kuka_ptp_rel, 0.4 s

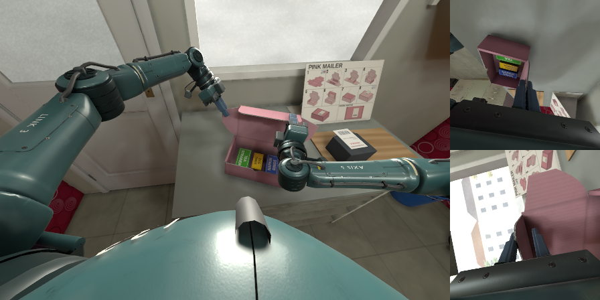R joints 74 39 -104 125 -21 -97 12, 516 -149 231, 99 -14 -4, -4 1 -100, 30. L joints 89 18 -95 46 126 -77 -75, 603 70 188, -11 -55 -83, 99 -15 -3, 2. Torso joints 429. Base. Head 7 49. Camera 107 10 534, 66 9 -75, 13 -99 0

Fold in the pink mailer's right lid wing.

R: PTP_REL {A1 5.41, A2 9.63, A3 9.70, A4 7.84, A5 26.01, A6 5.73, A7 -7.42}
L: PTP_REL {A1 0.01, A2 0.04, A3 0.00, A4 0.08, A5 0.00, A6 0.02, A7 0.03}
L: GRIP(0.4)
